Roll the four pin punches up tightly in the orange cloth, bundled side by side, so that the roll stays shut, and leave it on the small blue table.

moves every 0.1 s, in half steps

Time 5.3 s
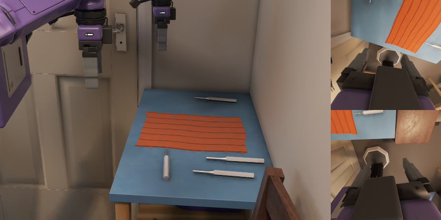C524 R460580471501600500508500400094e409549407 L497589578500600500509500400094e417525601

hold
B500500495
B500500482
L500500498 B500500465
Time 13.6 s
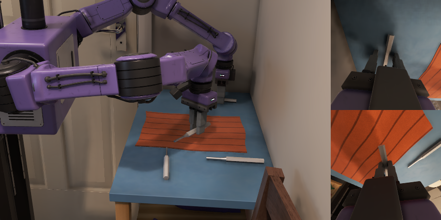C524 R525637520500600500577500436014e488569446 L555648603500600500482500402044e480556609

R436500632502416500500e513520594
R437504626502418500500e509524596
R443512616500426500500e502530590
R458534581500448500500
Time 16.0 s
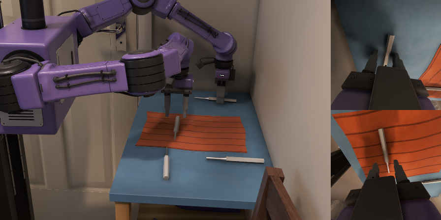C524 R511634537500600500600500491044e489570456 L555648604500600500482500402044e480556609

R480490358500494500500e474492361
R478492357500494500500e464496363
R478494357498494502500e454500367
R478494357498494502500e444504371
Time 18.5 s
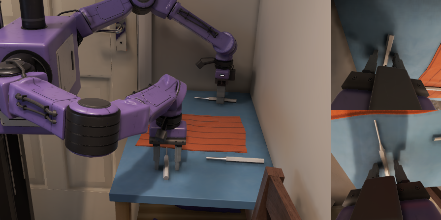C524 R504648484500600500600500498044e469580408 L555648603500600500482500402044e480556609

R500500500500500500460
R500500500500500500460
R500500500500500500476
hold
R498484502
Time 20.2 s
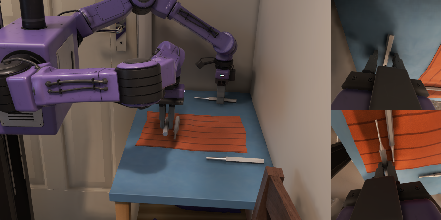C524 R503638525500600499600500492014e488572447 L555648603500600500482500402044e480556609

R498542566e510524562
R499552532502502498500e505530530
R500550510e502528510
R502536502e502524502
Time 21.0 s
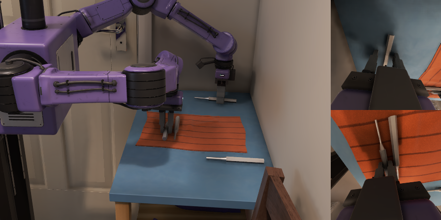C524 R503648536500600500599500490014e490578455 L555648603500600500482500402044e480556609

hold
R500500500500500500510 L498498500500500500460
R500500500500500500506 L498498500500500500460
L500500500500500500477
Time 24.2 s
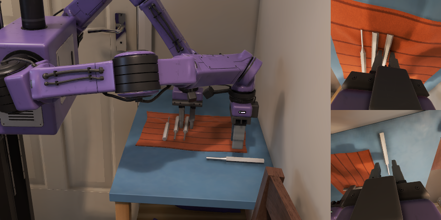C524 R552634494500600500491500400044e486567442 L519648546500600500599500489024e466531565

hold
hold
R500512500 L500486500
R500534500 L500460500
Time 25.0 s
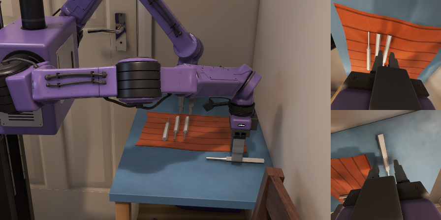C524 R552644494500600500491500400044e487571443 L519637549500600500599500489020e460524568

R500534500 L473480613
L469496627
L470500631
L468500631
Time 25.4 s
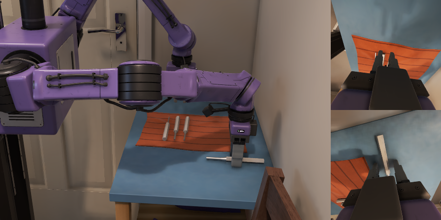C524 R552648494500600500491500400044e488572444 L515634568500600500599500489020e456520578

L468500631e478486577
Re500508496 L468502631
L469502621
L473504607
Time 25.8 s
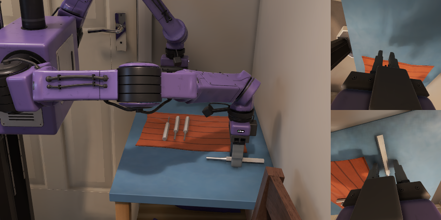C524 R552648494500600500491500400044e488573443 L509634591500600499599500489020e452518591

L480502577
L489500544
hold
hold
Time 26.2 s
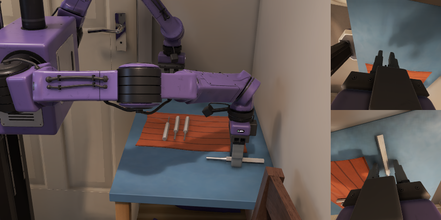C524 R552648494500600500491500400044e488573443 L507635598500600500599500489020e450518596

L500500500
hold
R498500500500500500460
R498500500500500500460
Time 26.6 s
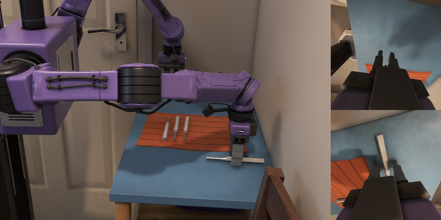C524 R552648494500600500491500400024e488573443 L507635598500600500599500489020e450518596

R500500500500500500461
hold
R500494500
R500470500
R496442504500496500500
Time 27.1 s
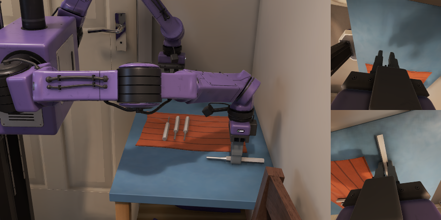C524 R552648494500600500491500400014e487573443 L507635598500600500599500489020e450518596

R483426522500480500500
R463428545500460500500
R440452570500434500500e498480504
R424474588500416502500e502494512
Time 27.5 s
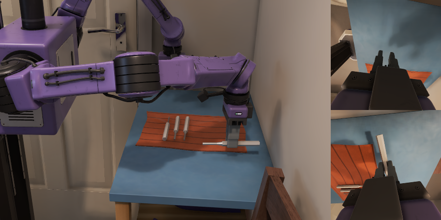C524 R547637499501600500508500400014e487567443 L507635598500600500599500489020e450518595

R415490600500406502500e504504518
R411496604500402500500e507506526
R409498606502402500500e509510534
R409498607502402500500e509514540
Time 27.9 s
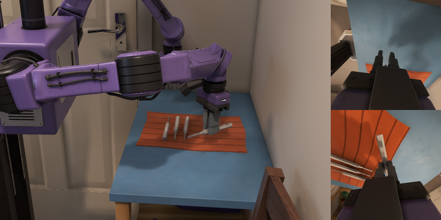C524 R534635515500600499558499419014e487568447 L507635598500600500599500489020e450518596

R409500607502402500500
R411500604500402500500
R413502602500404500500e508518564
R419508596500410500500e506524562
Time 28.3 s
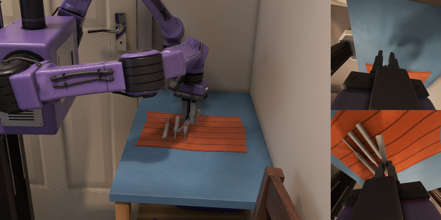C524 R519636533500600500592499461014e489570455 L507635598500600500599500489020e450518595

R440524570502434500500e505532546
R463542541502460500500e505536530
R484548516
R494542504
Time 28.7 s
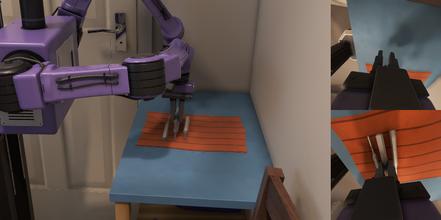C524 R512640541500600500599500489014e490575461 L507635598500600500599500489020e451518596

R498528500
hold
R500504500
hold
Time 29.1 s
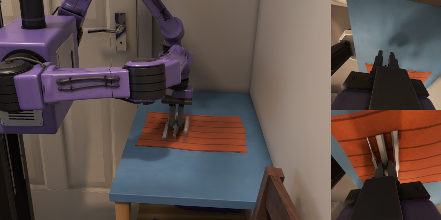C524 R511644542500600500600500490014e490577462 L507635598500600500599500489020e451518596

hold
hold
R500500500500500500540
R500500500500500500540
R500500500500500500540
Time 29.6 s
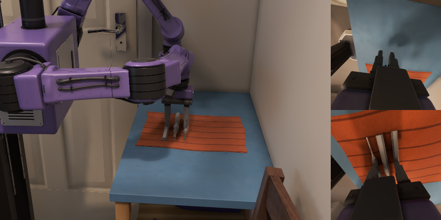C524 R511645542500600500600500490054e490577462 L507635598500600500599500489020e451518596

R498500500500500500539
hold
hold
R500500498
R500512496
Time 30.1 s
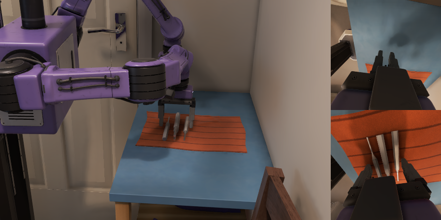C524 R511645542500600500600500490086e490577462 L507635598500600500599500489020e451518596

R500522496
R500524496
hold
hold
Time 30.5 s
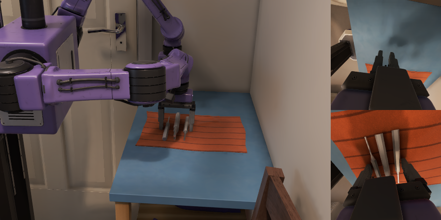C524 R511648541500600500600500490086e490578461 L507635598500600500599500489020e451518596

hold
hold
R500500500500500500461
hold
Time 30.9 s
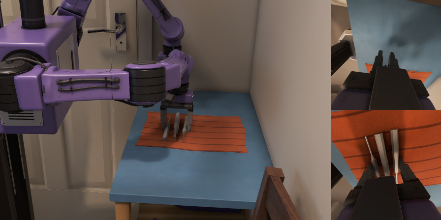C524 R511648541500600500600500490056e490578461 L507635598500600500599500489020e451518596

hold
hold
hold
hold
R500498500500500500507 L500500500500500500516
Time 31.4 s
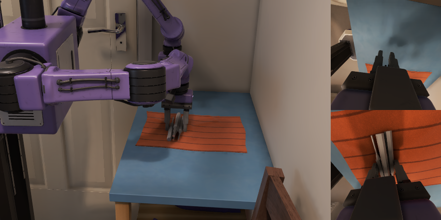C524 R511648541500600500600500490047e490578461 L507635598500600500599500489021e451518596

hold
hold
hold
R500484500
R500458500e498482494
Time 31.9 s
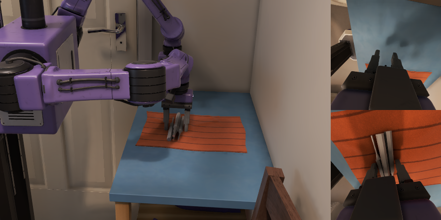C524 R511647541500600500600500490054e490578461 L507635598500600500599500489036e451518596

R488440488e497468480
R465438469e497464462
R441454446e494464436 L492500486
R416476426e490470416 L477508461
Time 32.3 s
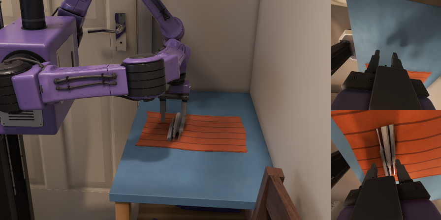C524 R509639539501600500599499490054e489573456 L507635598500600500599500489036e450518595

R400494411e483474402 L460514433
R391502403e479482403 L448518409
R402510411e478490413 L441522398
R422520432e482500434 L437524394
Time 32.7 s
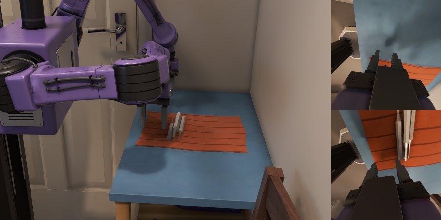C524 R493638525501600501599499490054e486569441 L501637588500600500599500489036e449516588

R449524455e489508462 L441524402
R471520477 L450520415
L462514439
L477508465
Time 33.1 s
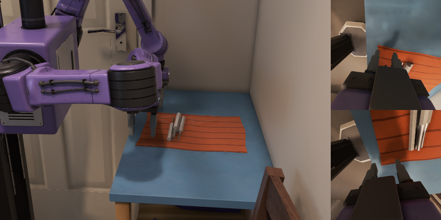C524 R485641518501600500600499490054e485570435 L491641571500600501599500489036e447515579

L490504484
hold
hold
hold
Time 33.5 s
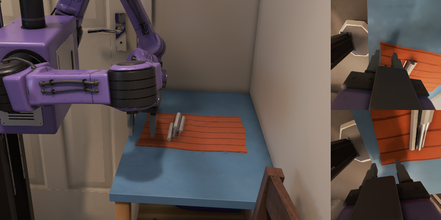C524 R485641518500600500600500490054e485570435 L490641569500600500599500489036e447515578

hold
hold
R500520500500500500482 L500520500
R500540500 L500540500
R500548500 L500548500
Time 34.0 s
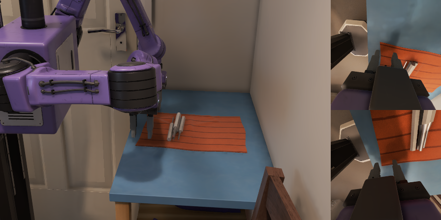C524 R485642518500600500600500490038e485571436 L490642569500600500599500489036e450516578

R504542500 L504542500
R516526498 L516526500
R526512497e500516496 L526512497
R526506497 L526506497
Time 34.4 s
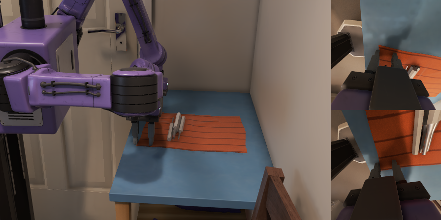C524 R486648518500600500600500490036e486574436 L491648569500600500599500489036e455519577

hold
hold
hold
hold
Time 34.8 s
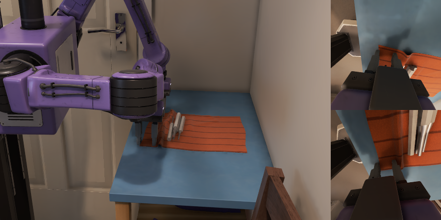C524 R488648518500600500600500490036e486575436 L494648569500600500599500489036e455520576

R506506498500500500490 L504506500500500500490
R506506498500500500490 L506506500500500500490
R506506498500500500490 L506506500500500500490
R506506500500500502490 L506506500500500500490
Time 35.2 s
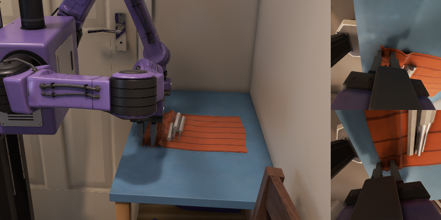C524 R489648518501600500600499490026e486575436 L494648569500600500599500489025e455520576

R504506500500500502490 L504506500500500500492
R504506500500500502492 L502506500500500500492
R502506500500500500493
hold
hold
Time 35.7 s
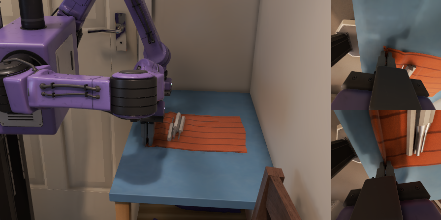C524 R489648517501600500600500490008e486575436 L495648569500600500599500489008e456520576

hold
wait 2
R510482500 L510482500
R522458497 L520458499
R536438497e494470492 L536438497
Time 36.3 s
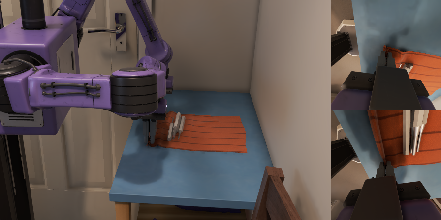C524 R491645517500600500599500490007e485574435 L497645569500600500599500489008e454519577

R546432495e494472494 L546432495
R558444494e496482496 L558444492
R570460492e498488500 L570460492
R578482492e502502506 L578482492
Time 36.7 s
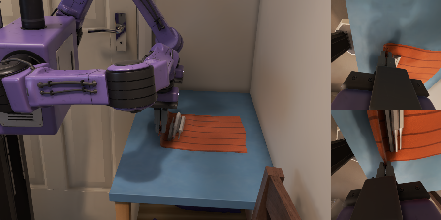C524 R501636516500600500600500490007e485570435 L506636567500600500599500489008e452517578

R580502492e504512506 L580504492
R570524494e508528512 L570526494
R556538494 L556538494
R536534497 L536534497
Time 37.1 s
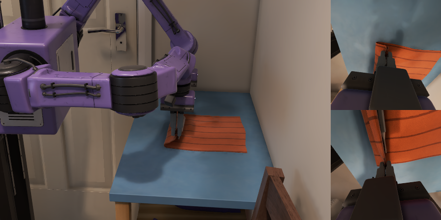C524 R511639515500600500600500490007e485573436 L516639567500600500599500489008e460522577

R518522498
hold
hold
hold
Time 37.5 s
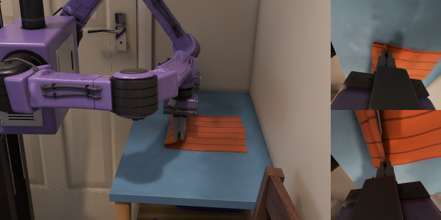C524 R513641515500600500600500490007e486575436 L518641566500600500599500489008e463524576

hold
R500500500500500500529 L500500500498500500528
hold
hold
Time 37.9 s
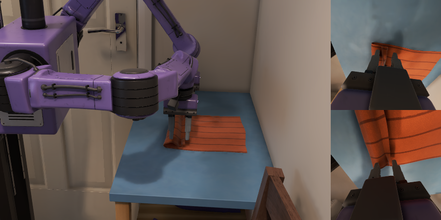C524 R513641515500600500600500490036e486575436 L518641566500600500599500489036e463524577

hold
R506486500 L506488498
R518464498 L518464498e490492506
R544448495 L544448495e498498508
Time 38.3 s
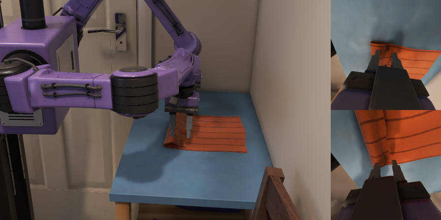C524 R514640515500600500600500490036e486574437 L519640566500600499599500489036e462524577

R578448492 L576448492e518516506
R608466491 L608466489e546540499
R628490489 L628490487e568566494
R636508486 L638510486e580586492
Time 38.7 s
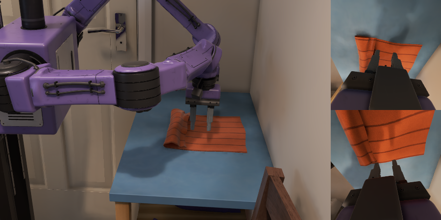C524 R531633513500600500600500490036e487572441 L536633564500600499599500490036e467529578

R640520486 L638520486e584602490
R638524486 L636524486e582618490
R634530486 L632530486e578636488
R610544487 L610544487e564636488
